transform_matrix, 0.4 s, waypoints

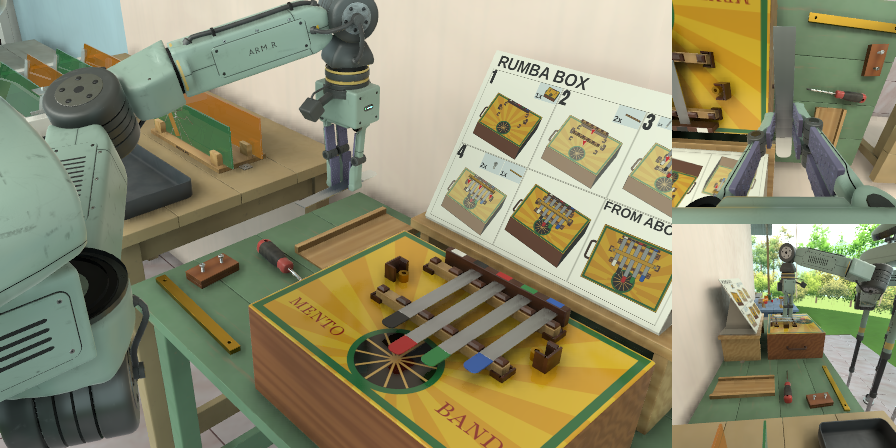R 736 192 281, 0 0 -100, -7 100 0, 21. Base. Camera 105 -510 737, 57 66 -50, 75 -66 0
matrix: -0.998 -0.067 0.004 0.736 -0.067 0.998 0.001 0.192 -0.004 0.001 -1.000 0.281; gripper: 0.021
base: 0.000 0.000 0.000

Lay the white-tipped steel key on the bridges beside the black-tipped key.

matrix: -0.901 0.433 0.002 0.731 0.433 0.901 -0.002 0.164 -0.002 -0.001 -1.000 0.285; gripper: 0.000
